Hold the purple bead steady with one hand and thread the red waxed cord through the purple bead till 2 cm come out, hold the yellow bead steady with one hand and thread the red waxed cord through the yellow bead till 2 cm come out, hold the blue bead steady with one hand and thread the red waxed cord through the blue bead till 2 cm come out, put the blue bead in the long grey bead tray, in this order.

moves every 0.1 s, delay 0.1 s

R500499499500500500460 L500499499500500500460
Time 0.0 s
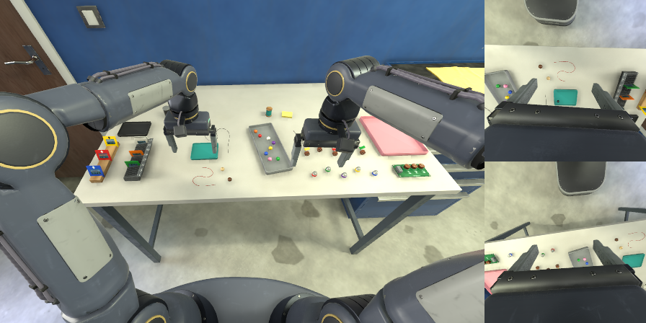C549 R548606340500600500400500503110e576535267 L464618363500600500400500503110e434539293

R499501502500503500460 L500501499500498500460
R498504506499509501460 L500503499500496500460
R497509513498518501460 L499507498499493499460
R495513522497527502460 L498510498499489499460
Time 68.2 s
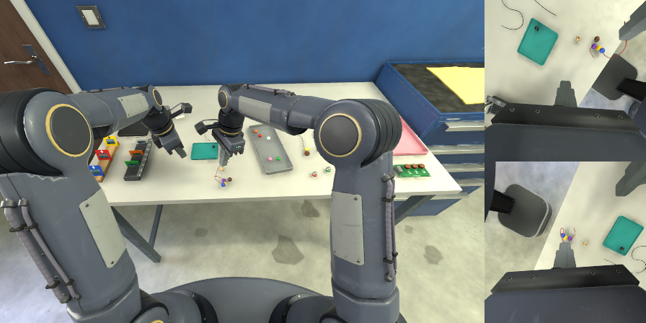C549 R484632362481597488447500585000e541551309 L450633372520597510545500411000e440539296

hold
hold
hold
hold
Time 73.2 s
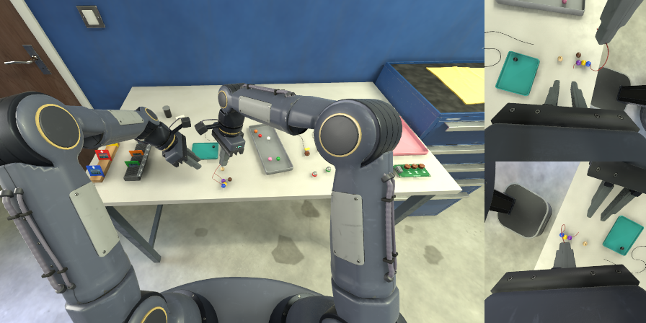C549 R484632362481597488447500585000e541551309 L465645370559580506515497401022e426550307

L524517495504512483500
L521516496503508488500
L517513497502504494500
L513509499
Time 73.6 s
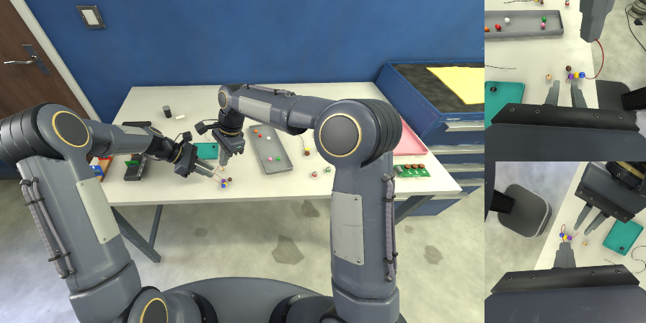C549 R484632362481597488447500585000e541551309 L475653368576565499498500400022e422559315

L509506499500500500500
L506504499500500500478
L503501499
L502500499
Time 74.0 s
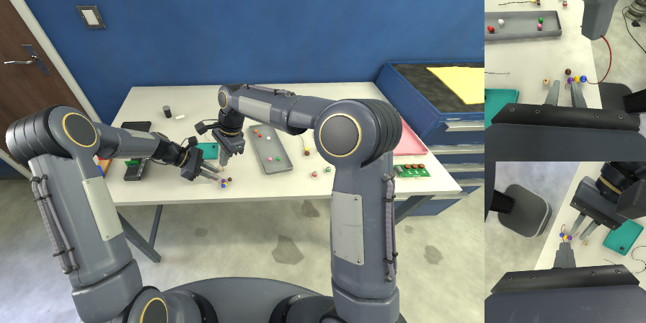C549 R484632362481597488447500585000e541551309 L478656368576564499498501400022e423560316

L501499499
hold
hold
hold
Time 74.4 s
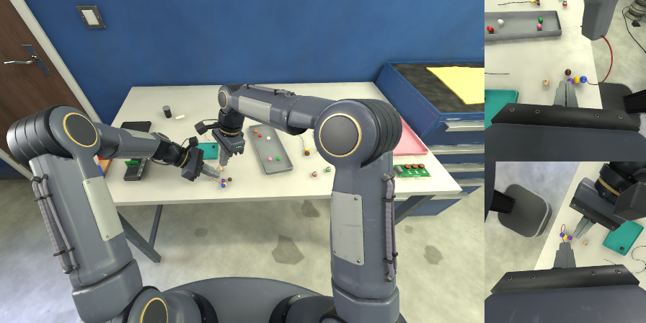C549 R484632362481597488447500585000e541551309 L478656368576564499498501400000e423560316

hold
hold
hold
L499497499
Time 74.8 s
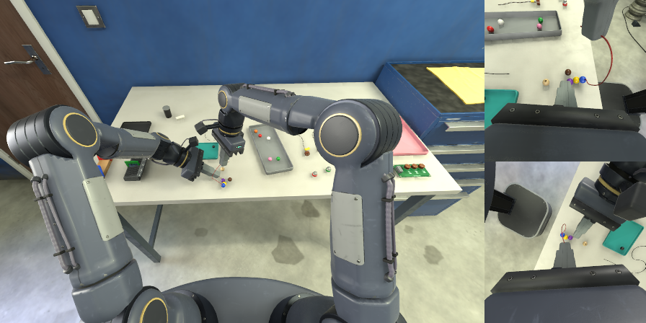C549 R484632362481597488447500585000e541551309 L478656368576564499498501400000e423560316

L496495499
L492491499500499500500
L489486500500498501500
L485482501500497502500
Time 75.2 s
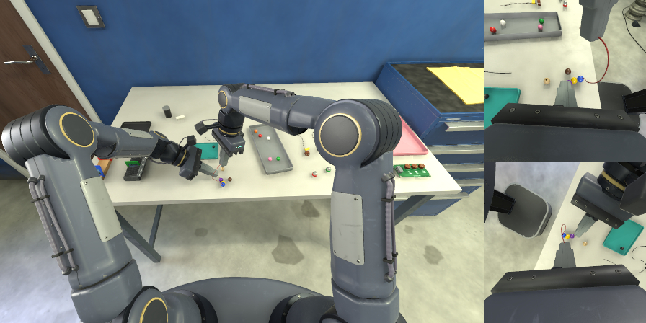C549 R484632362481597488447500585000e541551309 L476653368576565499499500400000e422558314

L482478502499495502500
L480475502499493502500
L479474502500493502500
L479474502500493502500
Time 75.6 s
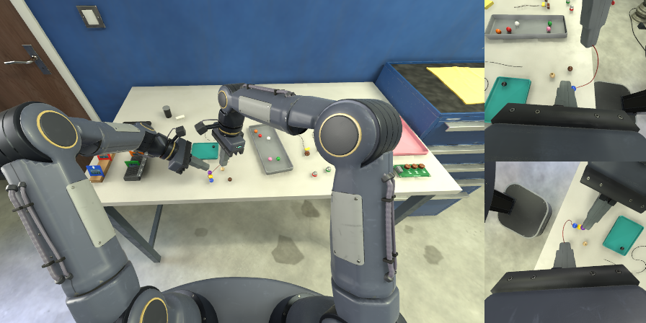C549 R484632362481597488447500585000e541551309 L467643369574567506508500400000e421551306

L480474503499492503500
L482476502499493503500
L484478502500494502500
L487483502500495502500
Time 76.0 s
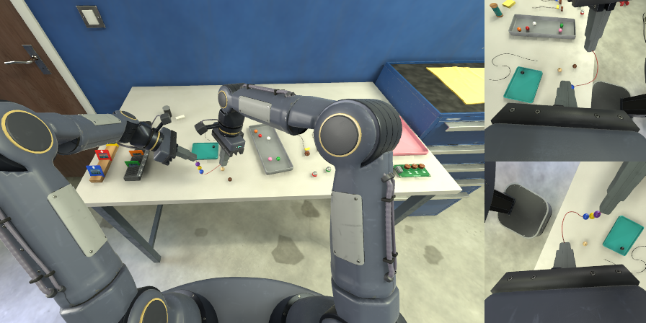C549 R484632362481597488447500585000e541551309 L458633371571570513518499402000e420546298

L490488501500497501500
L496493500
hold
L501499499
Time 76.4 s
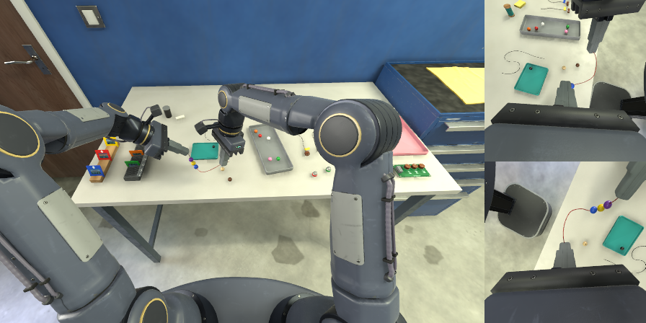C549 R484632362481597488447500585000e541551309 L455628372569570516522500402000e420545296

hold
hold
hold
hold
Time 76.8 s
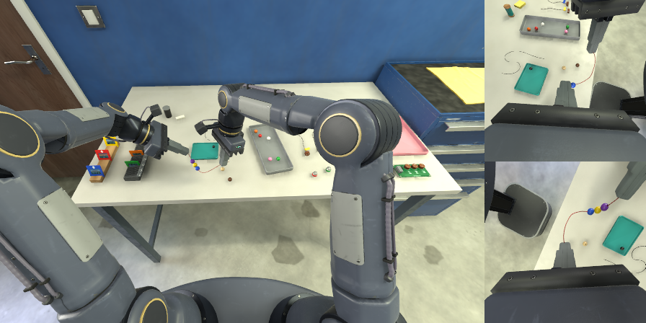C549 R484632362481597488447500585000e541551309 L455628372569570515522500402000e420545296

hold
hold
hold
hold
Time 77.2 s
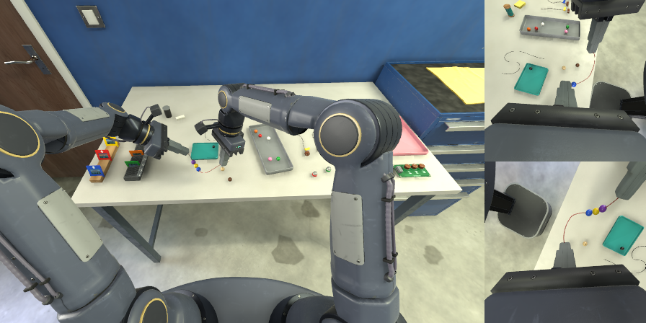C549 R484632362481597488447500585000e541551309 L455628372569570515522500402000e420545296

hold
hold
hold
hold
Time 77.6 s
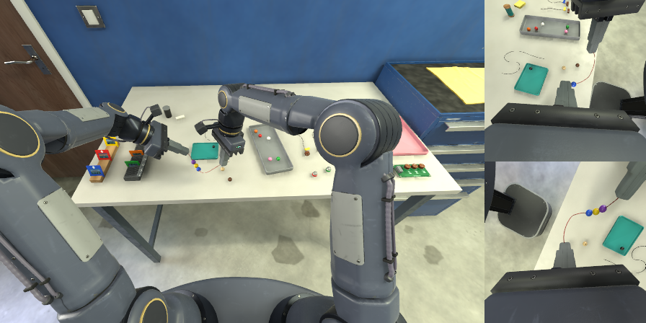C549 R484632362481597488447500585000e541551309 L455628372569570515522500402000e420545296

hold
hold
hold
hold
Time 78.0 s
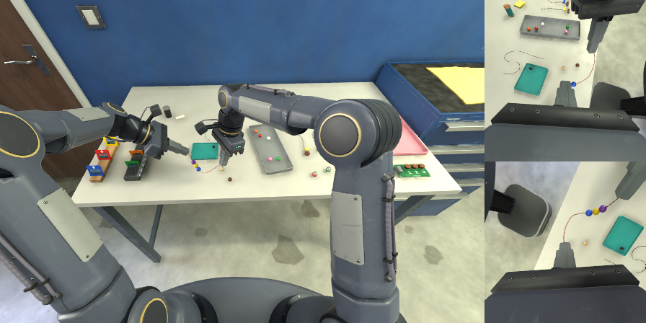C549 R484632362481597488447500585000e541551309 L455628372569570515522500402000e420545296

hold
hold
hold
hold
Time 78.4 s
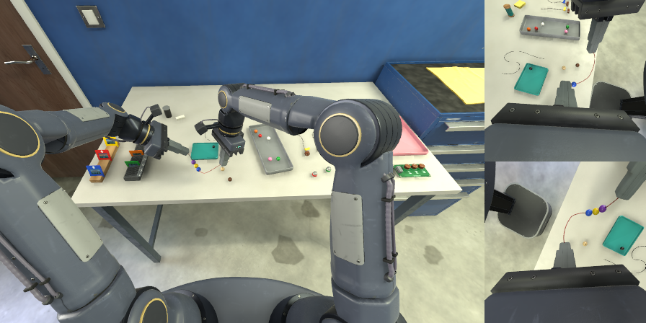C549 R484632362481597488447500585000e541551309 L455628372569570515522500402000e420545296

hold
hold
hold
hold
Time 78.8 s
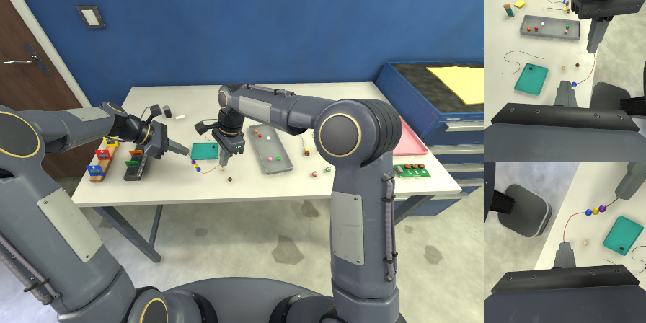C549 R484632362481597488447500585000e541551309 L455628372569570515522500402000e420545296

hold
hold
hold
hold
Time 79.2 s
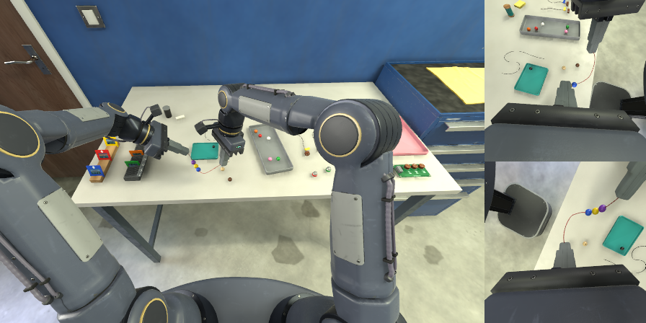C549 R484632362481597488447500585000e541551309 L455628372569570515522500402000e420545296

hold
hold
hold
R504499501500499500500 L504499501500498501500
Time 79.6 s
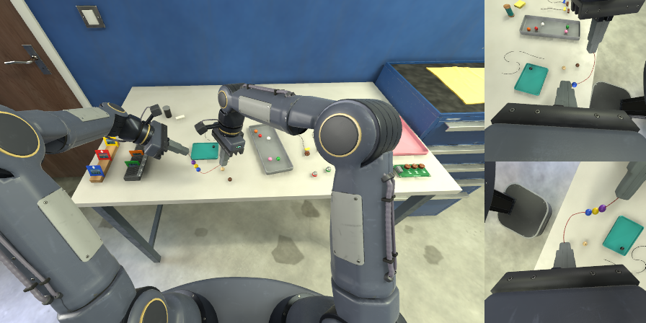C549 R484632362481597488447500585000e541551309 L455628372569570515522500402000e420545296

R507500504501498500500 L508499503500496501500
R512500508502497500500 L513499506500495500500
R515500511502496500500 L517499509500493500500
R520501515503494500500 L522500513501491500500
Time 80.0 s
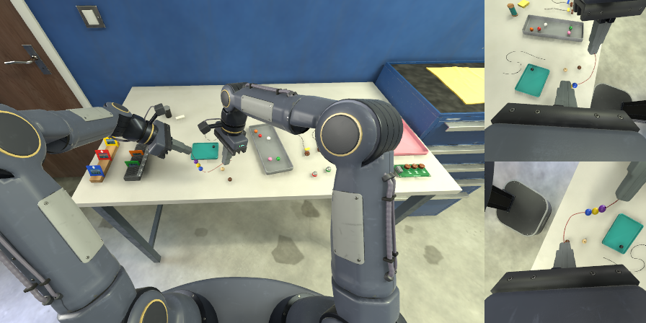C549 R488633365481598489444499583000e543552310 L458628374568571519528500404000e422544296

R525502519504493500500 L528499516501489500500
R528501523505493500500 L531499518500487500500
R531501525505492499500 L534499520501485500500
R532502525505491499500 L535500521501485500500
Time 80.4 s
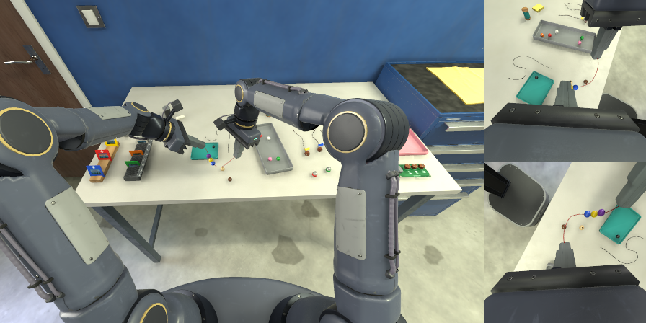C549 R499633374483598493436494576000e547554313 L471629382563571531545500411000e428543298

R532502526505491499500 L535500521501485500500
R531501525505492499500 L534499521501486500500
R531501525506491499500 L534499521501485500500
R531502526506491500500 L534499520501485500500
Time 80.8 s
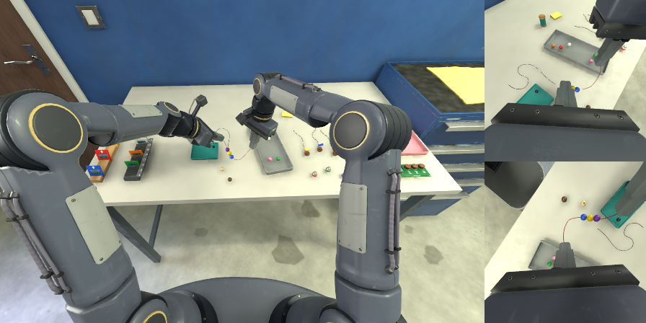C549 R513634385485599498426490566000e552558317 L486629391555570545563500423000e439543302

R532502526505492500500 L534500520500485500500
R531502525505492499500 L533500520500485500500
R530501525505491499500 L533500520501485500500
R529501523505492499500 L530499519501486500500
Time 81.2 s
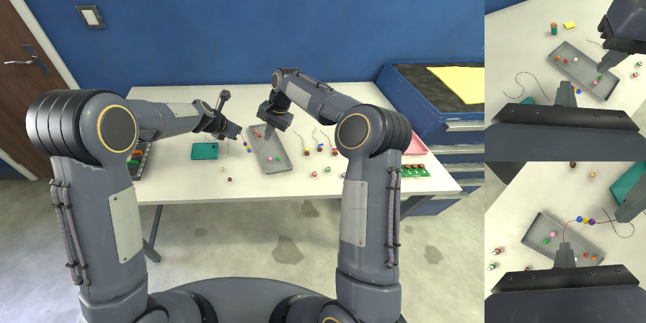C549 R526636397485599504417486554000e557565321 L501629400543570557579500439000e459545305

R526501521505493499500 L527499516501488500500
R524501520505493499500 L526499515501488500500
R520501517504494500500 L523499513501489500500
R512500510 L514499508
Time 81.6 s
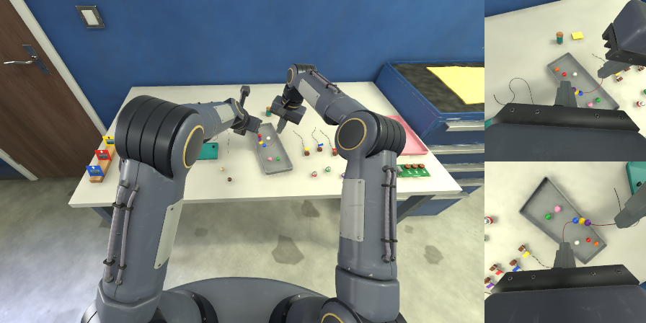C549 R538636407486599509412483544000e560571325 L513629408532570564589501455000e481551303

L503499502
R498499499
hold
hold
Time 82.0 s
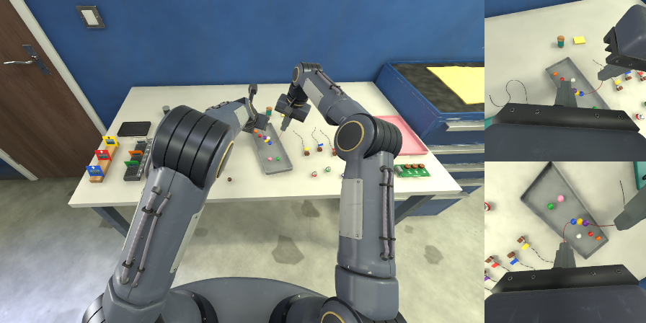C549 R540636409485598509411482542000e560572325 L515629409530570565591501458000e482552303

hold
hold
R498499499
hold
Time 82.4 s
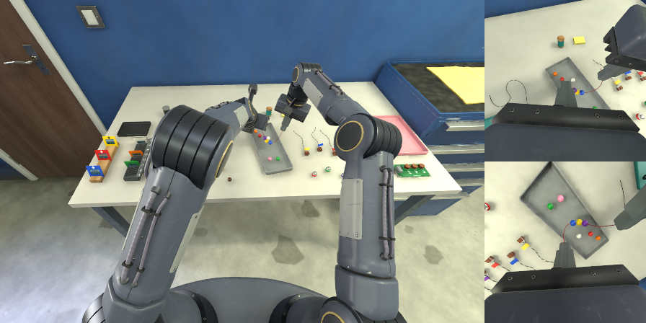C549 R540636409485598510411483542000e560572325 L515629409530570565591501458000e482552303

hold
L499499499
hold
hold
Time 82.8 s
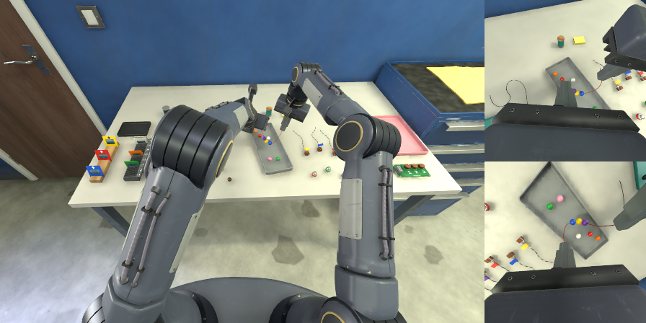C549 R539636409485598509411483542000e559572325 L515629409530570565591501458000e482552303

hold
hold
hold
hold
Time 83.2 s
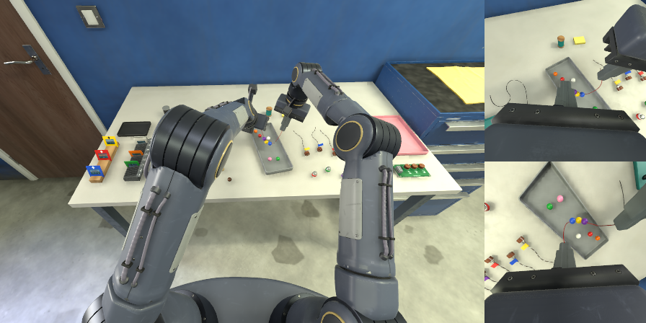C549 R539636409485598509411483542000e559572325 L515629409530570565591501458000e482552303

hold
hold
hold
hold
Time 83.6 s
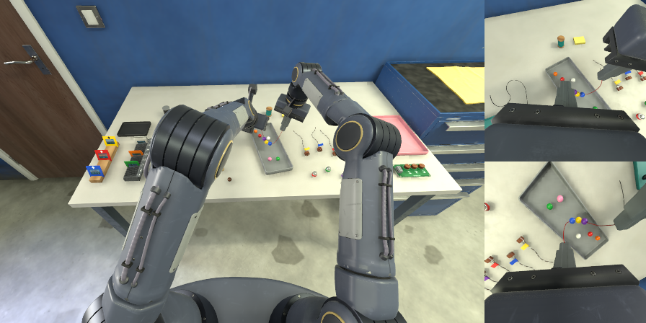C549 R539636409485598510411483542000e559572325 L515629409530570565591501458000e482552303

hold
hold
hold
hold
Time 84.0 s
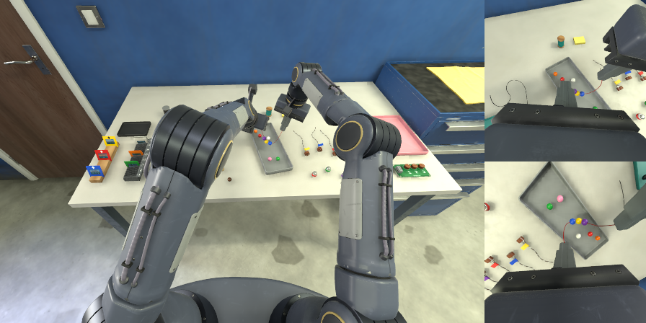C549 R539636409485598510411483542000e559572325 L515629409530570565591501458000e482552303

hold
hold
hold
hold
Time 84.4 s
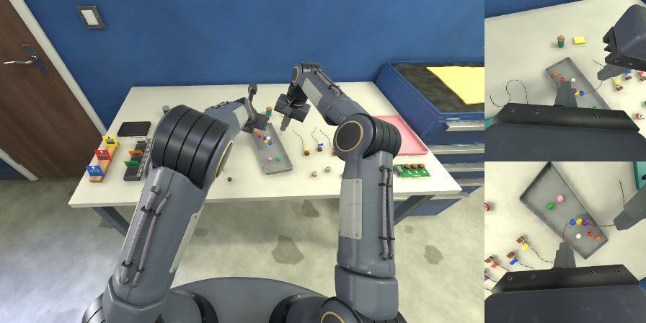C549 R539636409485598509411483542000e559572325 L515629409530570565591501458000e482552303

hold
hold
hold
hold
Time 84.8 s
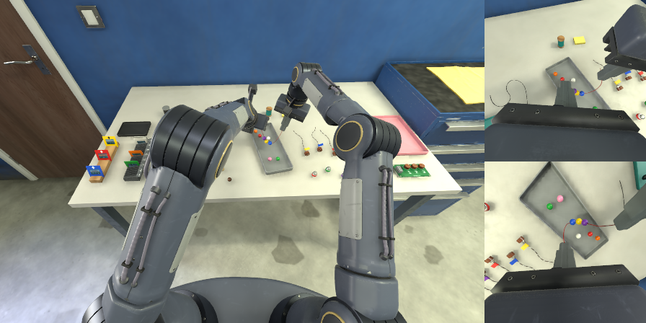C549 R539636409485598510411483542000e559572325 L515629409530570565591501458000e482552303

hold
hold
hold
hold
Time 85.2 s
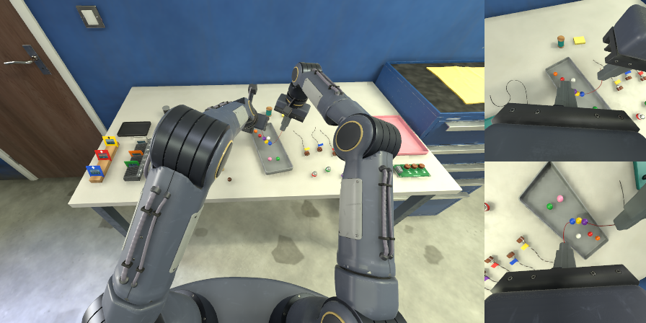C549 R539636409485598510411483542000e559572325 L515629409530570565591501458000e482552303

hold
hold
hold
hold
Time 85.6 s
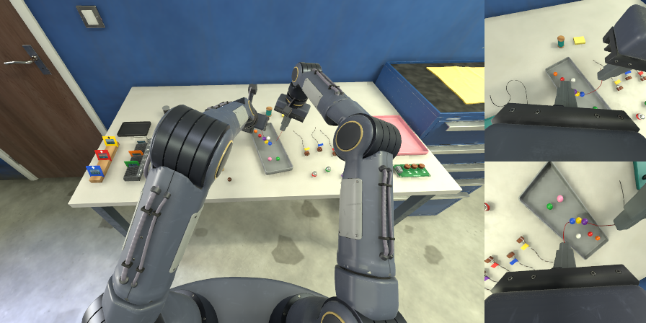C549 R540636409485598510411483542000e559572325 L515629409530570565591501458000e482552303

R500501499 L499501499
R500504499 L499504499
R499507498 L499507498
R499509498 L499510498
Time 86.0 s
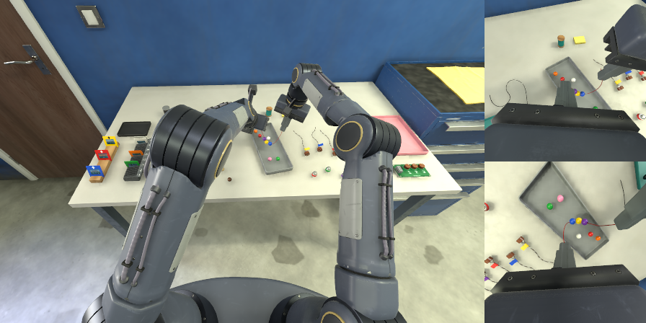C549 R540638409485598509411483542000e560572326 L515631409530569565591501458000e482552304

R500511499 L499512499
R500513499 L500513500
R500512499 L500513500
R500512499 L500514499
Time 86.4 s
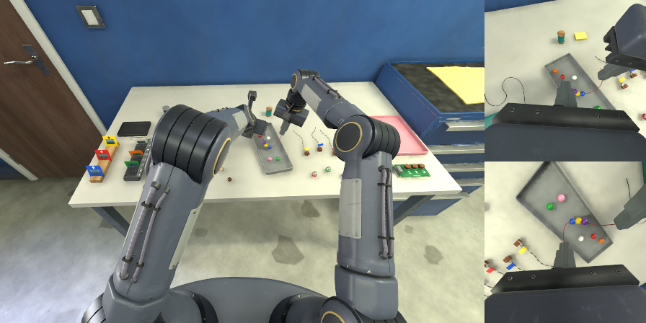C549 R540643409485598509411483542000e560574326 L515636410530570565591501458000e481554307

R500511500500499500500 L499515499
R500511500499499499500 L500515500500500499500
R500512501 L500516501
R500511501499500500500 L500517500
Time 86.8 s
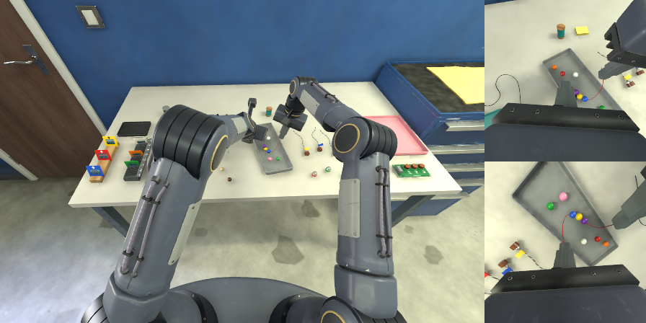C549 R540649409486599508411484542000e560577328 L515643410530569565591500458000e479557311

R500510500499500500500 L500515500
R500509500 L500513500
R500508500 L500511500
R500507499499500500500 L500510500
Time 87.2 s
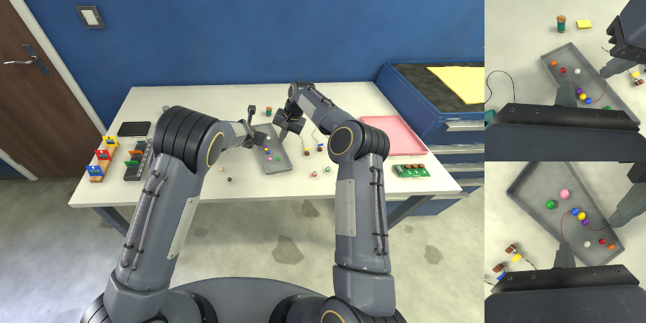C549 R540654410486599507411484542000e560580329 L515650410530569565591500458000e477560315

R500504499 L500507499
R500502499500500500530 L499504499500500500530
R499501499 L499501499
hold
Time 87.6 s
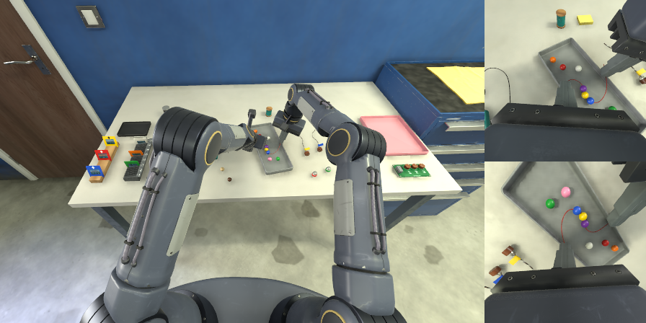C549 R540656410486599507411484542000e559581330 L515653410530570565591500458000e477561316

hold
hold
hold
hold
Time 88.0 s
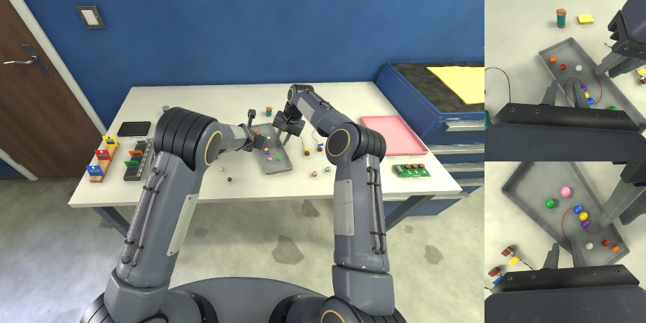C549 R540656410486599507411484542030e559581330 L515653410530570565591500458030e477561316

hold
hold
hold
R500494499 L500494499
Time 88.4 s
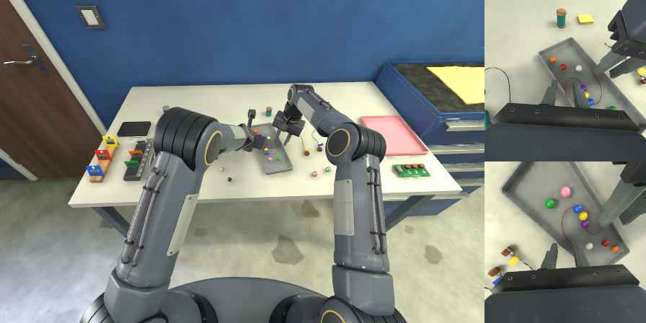C549 R540656410486599507411484542030e559581330 L515653410530570565591500458030e477561316

R500487498 L499487499
R502477496 L497478496
R504469493e505488494 L493470492
R509462487e510480489 L486464486
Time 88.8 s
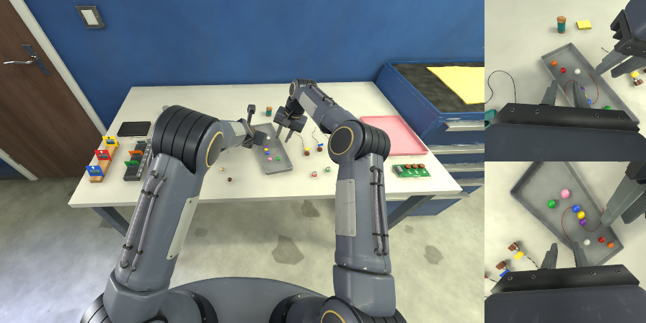C549 R541647409486599507411484542030e560577328 L514645409530569565591500458030e478556311

R514458482e512473484 L480461482
R515458479e512473482 L477461478
R515463480e511477483 L477464478
R511474485e508485488 L482472483
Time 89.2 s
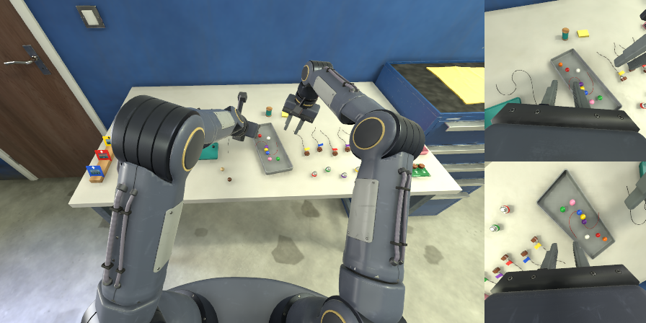C549 R548630401486599507411484542030e566564319 L505628401530569566591500458030e471544299

R506485491 L488482488
R503494496 L494492494
hold
hold
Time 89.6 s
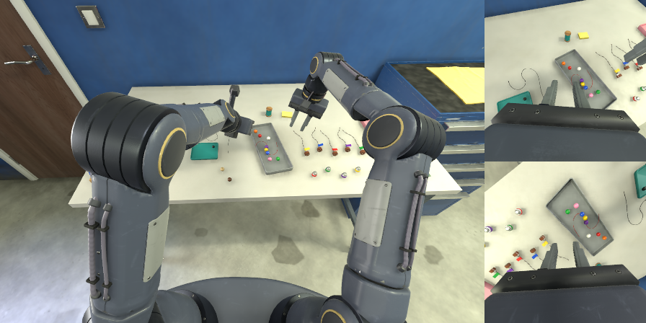C549 R549626399486599507411484542030e567562317 L502623398530569565591500458030e469541294

hold
hold
hold
hold
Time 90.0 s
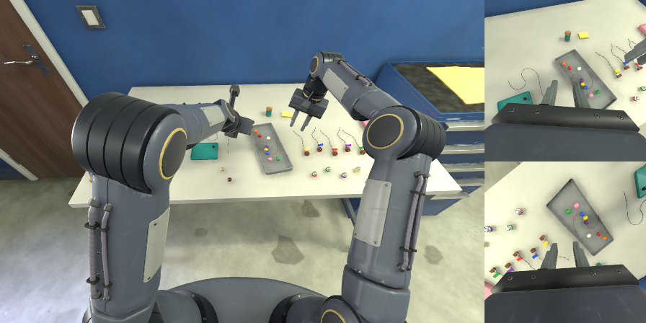C549 R549626399486599507411484542030e567562317 L502623398530570565591500458030e469541294

hold
hold
hold
hold
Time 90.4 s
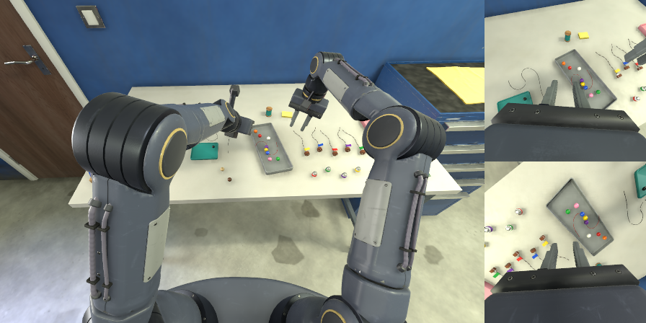C549 R549626399486599507411484542030e567562317 L502623398530570565591500458030e469541294

done
